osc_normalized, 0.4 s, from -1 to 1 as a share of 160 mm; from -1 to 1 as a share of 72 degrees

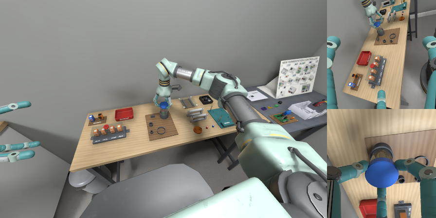R 597 -193 116, 0 0 -100, -76 65 0, 50, tips 0 -32 145, 29 16 146, -29 17 145. L 376 277 323, 34 -85 -42, -91 -41 9, 142, tips 0 82 147, 71 -41 147, -71 -41 147. Base. Camera 100 -24 583, 68 -23 -69, -31 -95 0

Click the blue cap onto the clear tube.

[0.003, 0.005, -0.014, 0.001, 0.003, -0.001, 0.50, 0.000, 0.005, -0.006, 0.008, -0.007, 0.004, -0.010, -0.007, 0.009, 0.000, 0.000, 0.000, 0.000, 0.000, 0.000, -1.00, 0.000, 0.000, 0.000, 0.000, 0.000, 0.000, 0.000, 0.000, 0.000, 0.000, 0.000, 0.000]
